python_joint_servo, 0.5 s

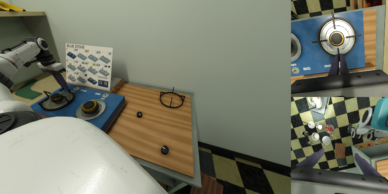R joints 114 103 -83 141 -69 113 -139, 220 -380 211, 0 0 -100, 0 100 0, 128. L joints 82 100 -77 49 87 -95 -28, 193 794 141, 0 0 -100, -38 92 0, 6. Torso joints 361. Base. Head 40 41. Camera 134 54 518, 57 48 -66, 64 -76 0
right.servo_j([1.987, 1.800, -1.453, 2.453, -1.209, 1.968, -2.420])
right.gripper.move(0.128)
left.servo_j([1.436, 1.740, -1.342, 0.859, 1.525, -1.656, -0.488])
left.gripper.move(0.006)
torso.move(0.361)
base.move(0.000, 0.000, 0.000)
head.move(0.700, 0.720)

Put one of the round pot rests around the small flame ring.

left.servo_j([1.435, 1.744, -1.345, 0.865, 1.528, -1.655, -0.486])
left.gripper.move(0.019)
